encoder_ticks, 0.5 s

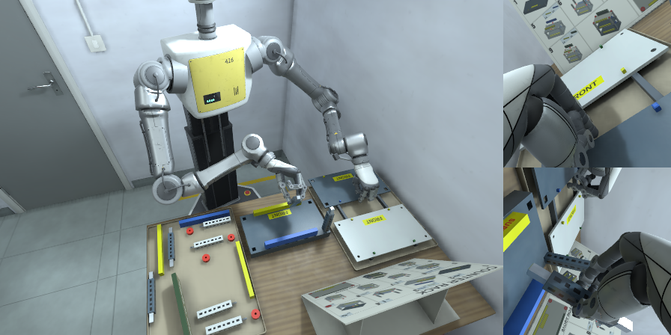R joints 36 21 -69 116 -20 -75 0, 580 33 156, 80 -29 -52, 36 93 3, 14, tips 16 39 136, 27 69 138, 7 69 139, -11 43 72. L joints 15 48 -31 104 26 -46 30, 652 330 32, 20 -5 -98, -95 24 -21, 0, tips 22 -47 87, 19 -50 134, 7 -47 80, -11 -44 71. Torso joints 826. Base. Camera 1001 -354 871, -62 34 -71, 50 87 -2
2460,2290,1263,3373,1826,1196,2050,14,16,39,136,27,69,138,7,69,139,-11,43,72,2223,2589,1700,3235,2344,1524,2393,0,22,-47,87,19,-50,134,7,-47,80,-11,-44,71,826,0,0,2048

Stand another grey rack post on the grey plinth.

2487,2189,1126,3214,1585,1239,2069,1,22,66,126,25,56,134,6,56,134,-11,43,72,2223,2589,1700,3237,2345,1522,2393,0,23,-47,87,18,-51,135,6,-47,81,-11,-44,71,825,0,0,2048
